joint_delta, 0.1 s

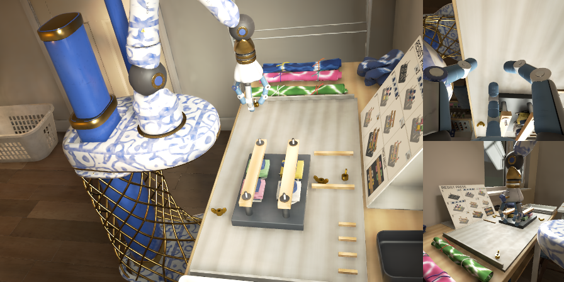R joints -57 10 -37 138 9 35 40, 336 107 113, 1 -1 -100, 89 -45 1, 44, tips 0 -37 147, 23 13 147, -23 13 147. Torso joints 521. Base. Camera 604 -1027 830, -29 76 -58, 96 23 -18

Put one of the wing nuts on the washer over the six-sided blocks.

R457552553467548485470484t500512500i495497500m505497500 B500500500
